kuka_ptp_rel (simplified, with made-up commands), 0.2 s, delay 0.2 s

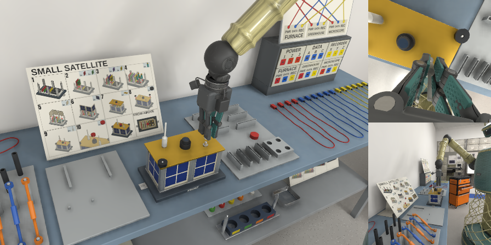R joints 137 18 31 116 -52 -42 80, 646 -90 982, 0 1 -100, -40 -92 -1, 11. Torso joints 656. Camera 333 580 1518, 42 -70 -57, -82 -56 9

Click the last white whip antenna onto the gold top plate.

PTP_REL {A1 -0.45, A2 -0.46, A3 -0.52, A4 0.13, A5 -0.37, A6 1.00, A7 0.30}
GRIP(0.0)
